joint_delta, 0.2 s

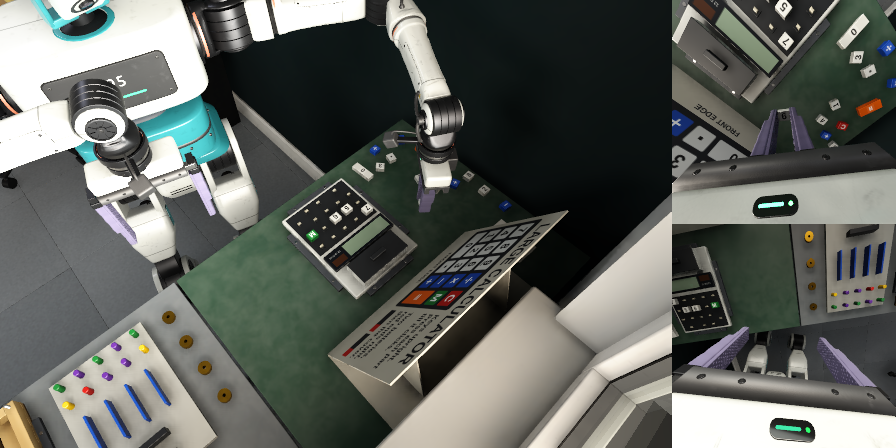R joints 111 12 -86 97 -69 95 -93, 372 8 254, 0 0 -100, 0 -100 0, 128. L joints 105 77 -113 90 -87 81 -100, 432 502 82, 1 1 -100, -93 37 0, 21. Torso joints 293. Base. Camera 874 121 905, -49 19 -85, 41 91 -3

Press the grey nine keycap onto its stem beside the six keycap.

R500500500501500500501500 L491503515614487502438479 B500500500
